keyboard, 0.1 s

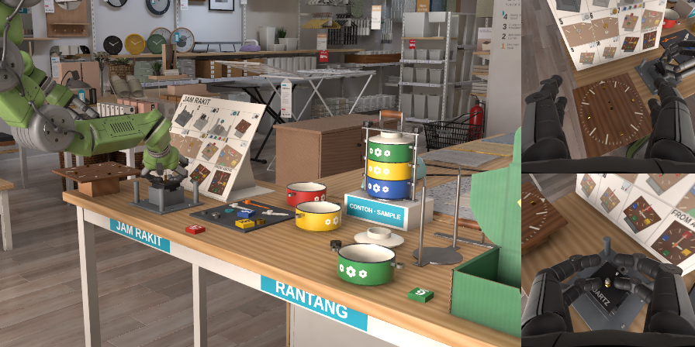R -259 384 1696, 1 65 76, 100 -1 0, 15, tips 18 -16 131, 18 16 131, -18 15 129, -18 -17 129. L -490 252 1826, 72 64 26, 34 0 -94, 126, tips 18 74 147, 18 -74 147, -18 -74 147, -18 74 147. Base. Camera 462, 0 22 98, 100 0 0

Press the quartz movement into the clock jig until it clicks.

R> f4 x1 L> a1 s1
